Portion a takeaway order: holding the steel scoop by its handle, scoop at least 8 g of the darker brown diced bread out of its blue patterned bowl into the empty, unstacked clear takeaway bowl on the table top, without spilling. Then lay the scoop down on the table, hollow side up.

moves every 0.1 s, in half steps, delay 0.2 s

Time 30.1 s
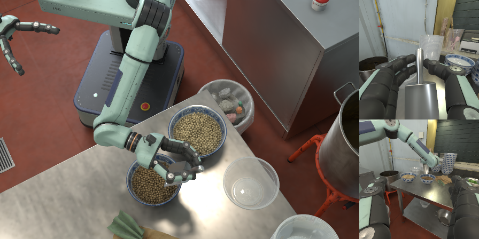C562 R376815484584507446446503416152t500408677i515590678m485590678e312730561 L504826381590511459460490409013t500520676i515484678m485485678e474767474

L490546502
L489546504e497530492
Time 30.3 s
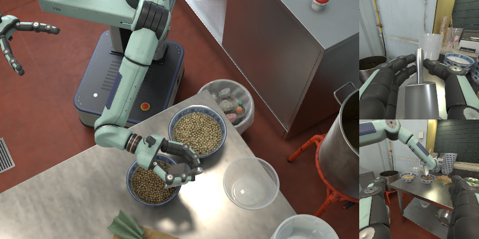C562 R376815484584507446446503416152t500408677i515590678m485590678e312730561 L503831382590511458459489410013t500520676i515484678m485485678e473769473

L486540504502500504500
L483536507502500507500
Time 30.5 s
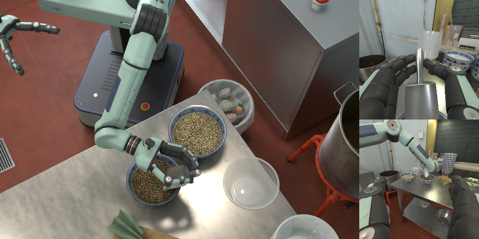C562 R376815484584507446445503416152t500408677i515590678m485590678e312730561 L502836382590511457458489410013t500520676i515484678m485485678e473773472

L481528507502500507500
L478526507502502510500
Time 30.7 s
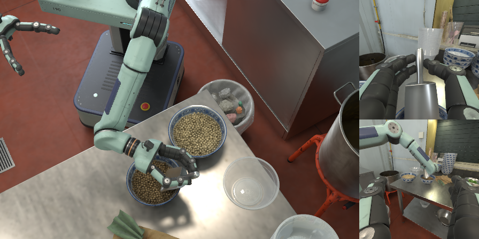C562 R376815484584507446446503416152t500408677i515590678m485590678e312730561 L500840382590513457459488410013t500520676i515484678m485485678e472775472

L480522504502500513500
L483518504505500515500
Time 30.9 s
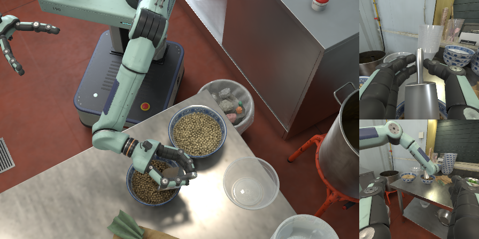C562 R376815484584507446446503416152t500408677i515590678m485590678e312730561 L498842383589516457459488410013t500520676i515484678m485485678e472775472

L489518504507500519500
L496518502507500525500
